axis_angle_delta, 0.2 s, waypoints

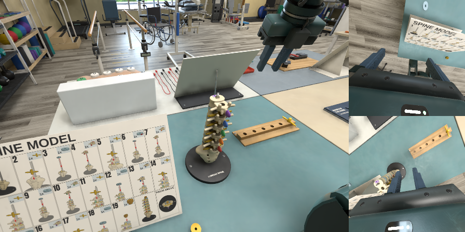R 442 -402 361, 27 -8 -96, -29 -96 0, 31. L 361 298 380, 0 0 -100, 0 -100 0, 110. Base. Head -18 38. Camera 111 -27 525, 75 -24 -62, -31 -95 0

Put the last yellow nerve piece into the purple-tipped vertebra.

right position: 1.0 -5.3 0.1; rotation: -0.44 -0.84 0.31 3.2
left position: 0.0 0.0 0.0
base: 0.0 0.0 0.0
